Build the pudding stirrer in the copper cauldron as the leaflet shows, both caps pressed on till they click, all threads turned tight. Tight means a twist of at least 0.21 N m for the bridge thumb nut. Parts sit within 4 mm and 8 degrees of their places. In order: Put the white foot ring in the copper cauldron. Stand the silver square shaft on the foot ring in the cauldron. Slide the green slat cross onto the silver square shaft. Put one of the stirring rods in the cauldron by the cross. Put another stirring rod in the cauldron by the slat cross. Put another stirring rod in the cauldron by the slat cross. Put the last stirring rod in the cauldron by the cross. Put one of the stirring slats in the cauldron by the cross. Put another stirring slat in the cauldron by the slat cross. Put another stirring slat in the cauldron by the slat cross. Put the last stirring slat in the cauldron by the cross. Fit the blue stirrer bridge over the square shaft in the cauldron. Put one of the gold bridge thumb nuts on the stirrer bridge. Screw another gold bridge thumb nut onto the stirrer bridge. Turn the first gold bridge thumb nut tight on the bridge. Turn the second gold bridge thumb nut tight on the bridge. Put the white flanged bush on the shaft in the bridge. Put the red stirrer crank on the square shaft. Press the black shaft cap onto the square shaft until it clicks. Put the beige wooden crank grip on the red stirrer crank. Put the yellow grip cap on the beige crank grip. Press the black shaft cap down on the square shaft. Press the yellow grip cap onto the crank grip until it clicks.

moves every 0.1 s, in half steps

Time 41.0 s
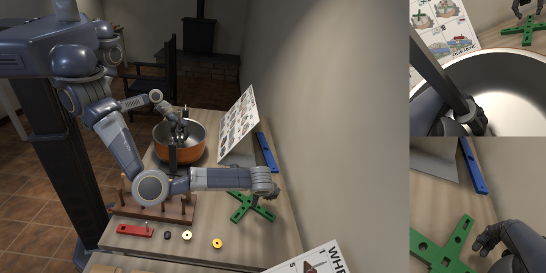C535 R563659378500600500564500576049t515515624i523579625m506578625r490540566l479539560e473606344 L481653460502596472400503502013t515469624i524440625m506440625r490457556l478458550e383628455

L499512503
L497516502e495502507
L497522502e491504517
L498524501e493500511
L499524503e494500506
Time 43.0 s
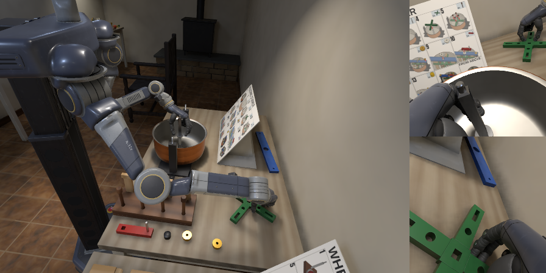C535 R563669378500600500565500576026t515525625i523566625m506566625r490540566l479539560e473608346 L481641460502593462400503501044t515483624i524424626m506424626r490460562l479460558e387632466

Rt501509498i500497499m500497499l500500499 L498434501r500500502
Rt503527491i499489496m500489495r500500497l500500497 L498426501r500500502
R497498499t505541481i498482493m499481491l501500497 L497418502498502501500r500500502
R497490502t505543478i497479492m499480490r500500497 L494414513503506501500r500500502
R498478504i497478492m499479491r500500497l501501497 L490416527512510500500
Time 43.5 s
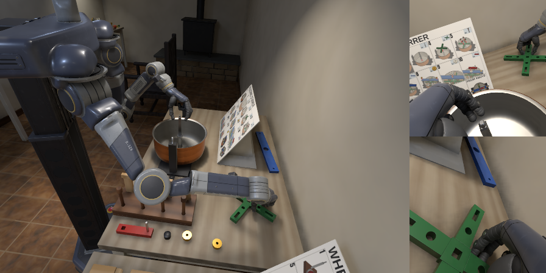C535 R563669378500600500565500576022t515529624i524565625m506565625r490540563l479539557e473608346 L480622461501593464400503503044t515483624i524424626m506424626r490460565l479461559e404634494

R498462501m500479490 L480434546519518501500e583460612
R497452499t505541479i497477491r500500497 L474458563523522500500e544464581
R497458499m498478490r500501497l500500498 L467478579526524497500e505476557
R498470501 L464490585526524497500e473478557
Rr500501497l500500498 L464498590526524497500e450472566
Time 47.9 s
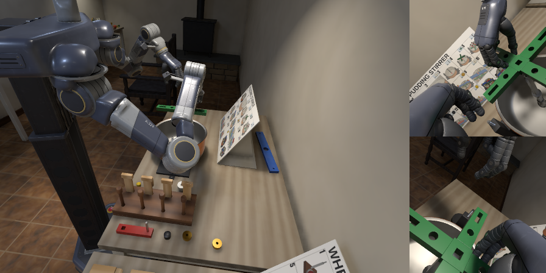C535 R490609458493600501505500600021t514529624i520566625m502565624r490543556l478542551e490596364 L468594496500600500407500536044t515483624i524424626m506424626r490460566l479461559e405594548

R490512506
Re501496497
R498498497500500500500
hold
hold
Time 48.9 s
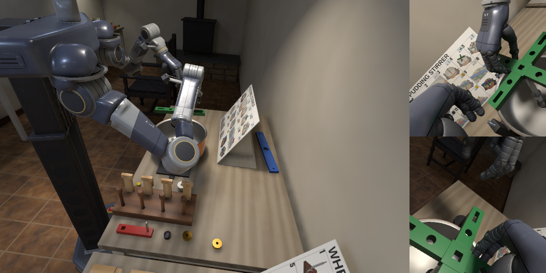C535 R489611459493600501504499600021t512529624i520565625m503565625r490543556l478542551e489597364 L468594496500600500407500536044t515483624i524424626m506424626r490460566l479461559e405594548

hold
hold
R496500498500506500500
R495502496500510500500
R495508496500508500500
R495512496500506500500
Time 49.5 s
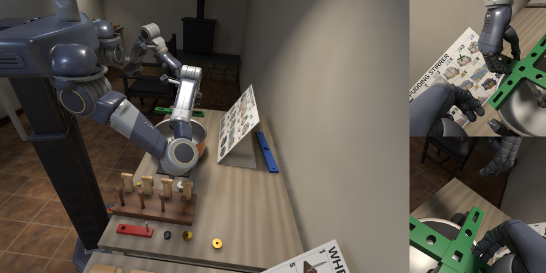C535 R489612458493600501509499600021t511529624i520565625m503565625r490543556l478542551e489598363 L468594496500600500407500536044t515483624i524424626m506424626r490460566l479461559e405594548

R496516498
R499518498
R499518498
R499520498
R496532498
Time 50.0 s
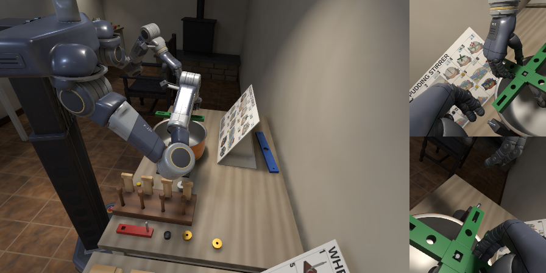C535 R489619458493600501511499599021t511529624i520565625m503565625r490543556l478542551e486601362 L468594496500600500407500536044t515483624i524424626m506424626r490460566l479461559e405594548

R496546498
R499558498
R499566498e472530488
R499568498e472528488
R498566497e470528492
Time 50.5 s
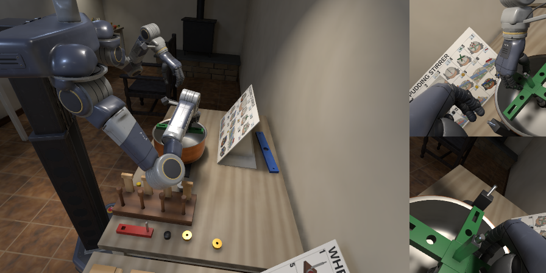C535 R489636458493600501511499599021t511529624i520565625m503565625r490543556l478542551e479610360 L468594496500600500407500536044t515483624i524424626m506424626r490460566l479461559e405594548

R496550498e476522495
R497532499e486512496
R497514499
hold
hold
Rt504532487i500483494m502481491
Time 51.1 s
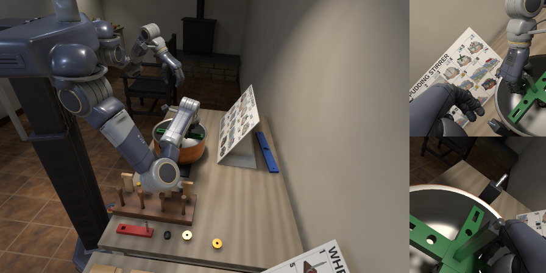C535 R489643458493600502511499599021t511529624i520565625m503565625r490543556l478542551e475613359 L468594496500600500407500536044t515483624i524424626m506424626r490460566l479461559e405594548

R499498498t501512497i501494498m501494498
Rt500499500i500501500m500501500
R498498497t500498500i499502500m499502500
Rt500498500i499503500m499503500
R499496498t500497499i499504500m499504500
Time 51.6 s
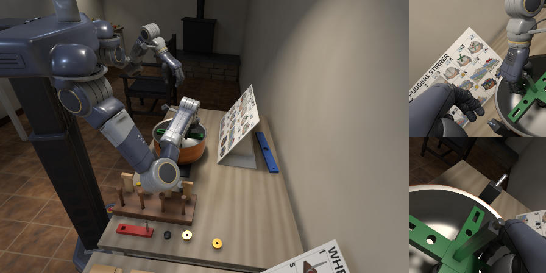C535 R489642458493600501511499599028t511525624i519568625m503568625r490543556l478542551e475613359 L468594496500600500407500536044t515483624i524424626m506424626r490460566l479461559e405594548

R499488498t502491500i501509500m501508500r500500503l501498503
R499474498t502493500i503507500m503505500r500499504l500499504
R497450499t503496500i504503500m503503500r500498507l501498506
R497428499t502500500r500499504l500499502
R499416498m501500500r500501504l500500502
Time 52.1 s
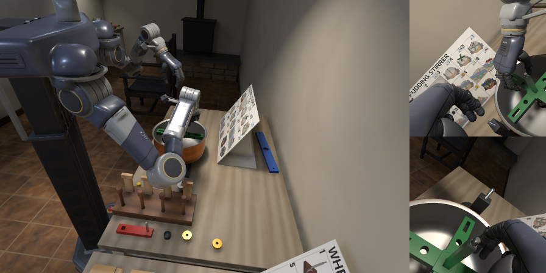C535 R489630458493600502511499599041t514519624i523575625m505574625r490541562l478540556e480609360 L468594496500600500407500536044t515483624i524424626m506424626r490460566l479461559e405594548

R499412498r500500502l500500502e542454513
R497414499r500500502e540450514
R497422499e534456515
R499444498r500499501l501500501
R499464498r500499501
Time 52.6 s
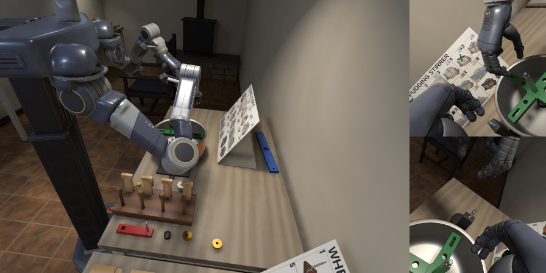C535 R489610458493600501511499599040t515519624i523575625m506574625r490541565l479540558e489597364 L468594496500600500407500536044t515483624i524424626m506424626r490460566l479461559e405594548

R499482498r500499501l500500501
Rl500499501
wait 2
B497499495
B488498481
B477497463
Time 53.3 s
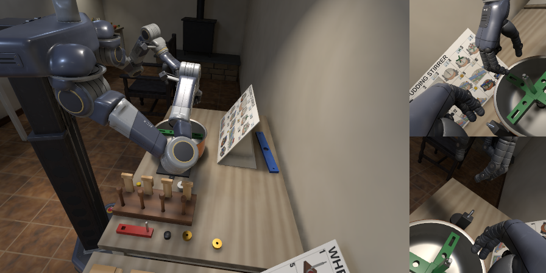C535 R488609456493600501513500599040t515519624i523575625m506574625r490540566l479539559e487596361 L469595494499600499408500538044t515483624i524424626m506424626r490460566l479461559e406594547

R491496492 B470495451
B469495450
B475496460
B486498478
hold
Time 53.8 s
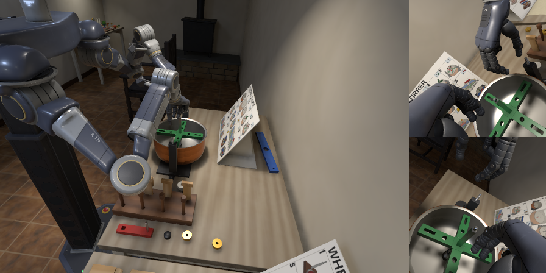C535 R476608434494600503528499596040t515519624i523574625m506574625r490540566l479539559e462596343 L462593475500600500415500552044t515483624i524424626m506424626r490460566l479461559e411594539

L511506507
hold
hold
hold
hold
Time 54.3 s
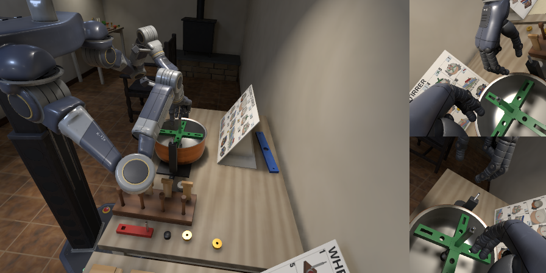C535 R478609436493600503528499596040t515519624i523574625m506574625r490540566l479539559e463596343 L465594476500600500414500552044t515483624i524424626m506424626r490460566l479461559e411594539

hold
hold
hold
R498498497 L498500497t500499500i500502499m500501499
R495494484500504500500 L492504482500504500500t500497500i500503499m500502499
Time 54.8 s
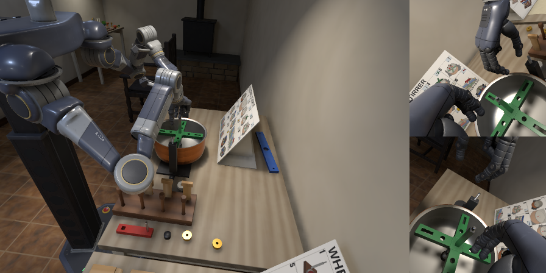C535 R478609436493600503528499596040t515519624i523574625m506574625r490540566l479539559e463596343 L465595476500600500414500552043t515483624i524424626m506424625r490460566l479461559e411594539

R494490466499510498500 L488510463500512500500t500492499i499505499m500504499r500499499l500500499
R493486440499516498500 L481520435500520500500t500497500i500501500m500501500r500499500l500500501
R492480419501522497500 L477528412502526499500t500501500i500499500r500500501
R490478407498528497500 L474530399502530499500l500500501
R490476402496530498500e454500436 L472532396500530500500e568504470
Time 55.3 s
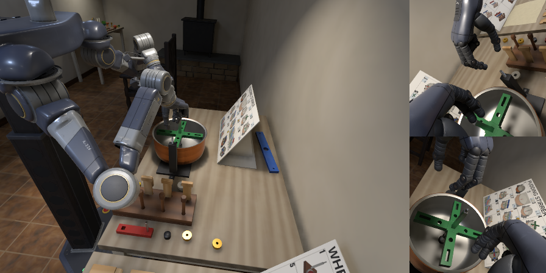C535 R477605419496600503544499590040t515519624i523574625m506574625r490540566l479539559e455598331 L460601458500600501426499568038t515480624i524426625m506426625r490460566l479461560e423596534

R490476402499528498500e451498438 L472534396497530499500e566504462
R488476403497528499500 L473534398499532498500
R488476403496528498500 L474532399499532498500
R491476404496528498500 L474532399498530501500
R490476407497528499500e442492455 L472534399498530501500
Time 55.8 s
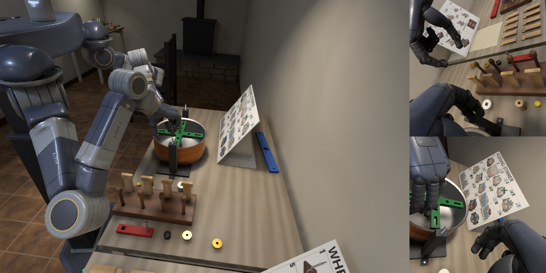C535 R474598392499600502567499574040t515519624i523574625m506574625r490540566l479539559e439599317 L452610429500600500450499586040t515481624i524426625m506426625r490460566l478461560e443598520

R489478414497526499500e437474446 L472534399499532498500
R493484435497518499500e448474458 L474532399499532498500
R494490462497512499500e472486479 L474532399500530500500
R497494483 L475534401498530501500
L476534403497530499500
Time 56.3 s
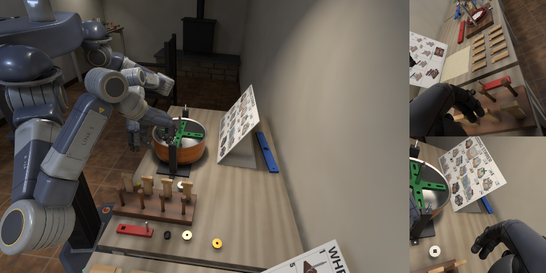C535 R472595376500600500578499563040t515519624i523574625m506574625r490540566l479539559e427595308 L445620401499600501478499598040t515481624i524426625m506426625r490460566l478461560e457598496

L476534403497532499500e524496417
L474534402497532499500e521492416
L476532403497530499500
L479532411497528499500
L486532443497518499500
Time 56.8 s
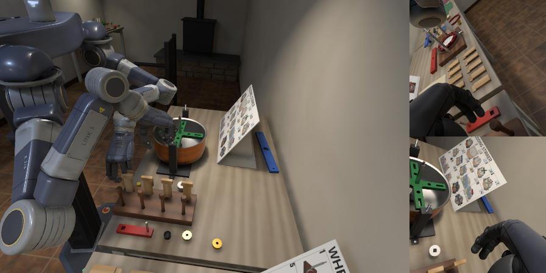C535 R473595376500600500578500563040t515519624i523574625m506574625r490540566l479539559e428595308 L438630374500600501507499600040t515481624i524426625m506426625r490460566l478461560e461597473

L494530478
L500518496498502501500
hold
hold
hold
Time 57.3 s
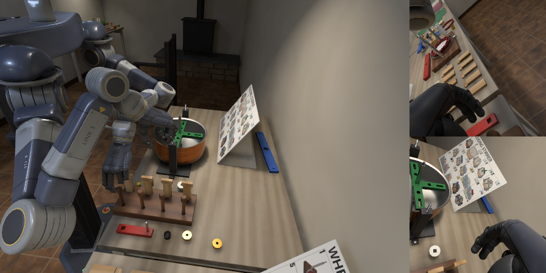C535 R473595377500600500578500563040t515519624i523574625m506574625r490540566l479539559e428595308 L437634371500600500511500599040t515481624i524426625m506426625r490460566l478461560e460599470

hold
hold
R498498504 L500498504
R497498506
hold
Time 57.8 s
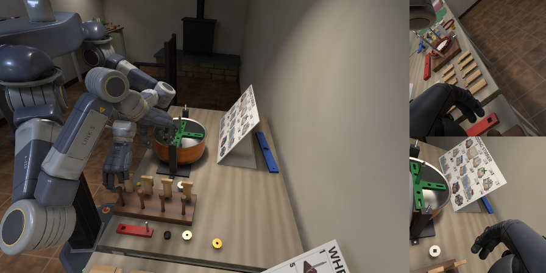C535 R473595377500600500578500563040t515519624i523574625m506574625r490540566l479539559e428595308 L437634371500600500511500599040t515481624i524426625m506426625r490460566l478461560e460599471

hold
hold
L498516501t500495500i500504500m500504500
L498534501
L499536503m500504500
L499530503t500496500i500504500m500504500
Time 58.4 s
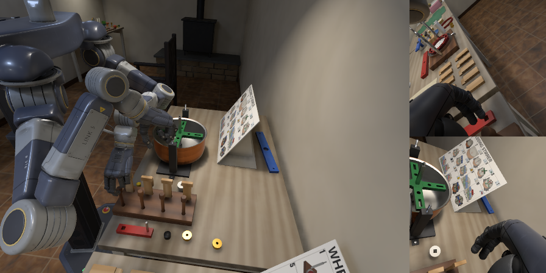C535 R473595377500600500578500563040t515519624i523574625m506574625r490540566l479539559e428595308 L437640371499600500511500599031t515476624i524430625m506430625r490460566l478461560e458602472

L498520501m500504500e498502504
L498510501t500497500i500504500m500504500
L498504501t500496500i500504500m500504500
Lm500504500
Lt500496500i500504500m500504500
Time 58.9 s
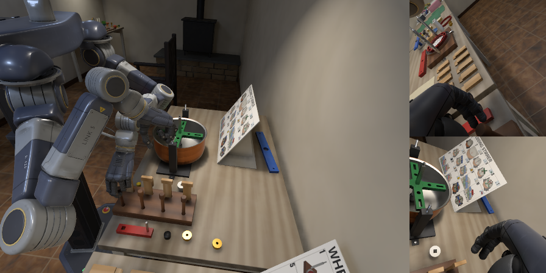C535 R473595377500600500578500563040t515519624i523574625m506574625r490540566l479539559e428595308 L438643371500600500511500599021t515471624i524435625m506436625r490460566l478461560e458602472

L497498502t500496500i500504500m500504500
Lm500504500
Lt500499500m500504500
L497490502t500501500i500499500m500504500
L497478502m500504500
